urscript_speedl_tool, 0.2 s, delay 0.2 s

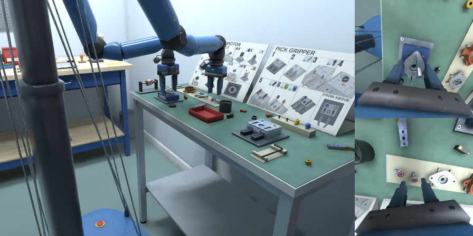R 183 331 1235, 0 100 0, -79 0 62, 38. L -39 327 1250, 1 100 -1, 85 -1 53, 53. Base. Camera 380, 0 36 93, 100 -1 0

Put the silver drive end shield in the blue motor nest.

speedl(in_tool([0.000, 0.000, 0.000, 0.00, 0.00, 0.00]), a=5) # right
rq_move(151) # right
speedl(in_tool([0.001, 0.001, 0.022, 0.00, 0.00, 0.00]), a=5) # left
rq_move(133) # left
set_base([0.000, 0.000, 0.00])
